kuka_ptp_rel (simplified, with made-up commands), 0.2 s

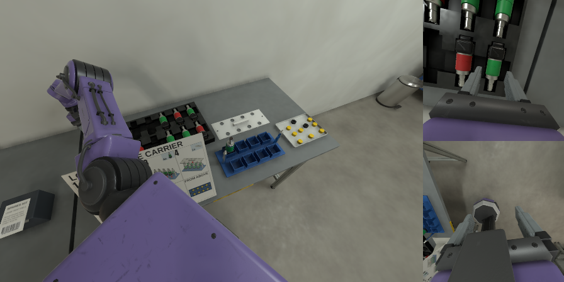R joints 131 75 68 98 -26 -135 93, 459 -420 332, 0 0 -100, -33 -95 0, 94. L joints 119 60 -68 58 63 -89 -10, 109 757 86, -13 -26 -96, -89 45 0, 51. Torso joints 824. Base. Head 38 56. Camera 106 44 668, 44 34 -83, 61 -79 0

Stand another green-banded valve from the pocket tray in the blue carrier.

R: PTP_REL {A1 -0.03, A2 0.01, A3 0.00, A4 -0.05, A5 -0.02, A6 0.01, A7 -0.07}
L: PTP_REL {A1 -0.68, A2 0.35, A3 0.90, A4 -0.20, A5 -0.27, A6 0.56, A7 -0.08}
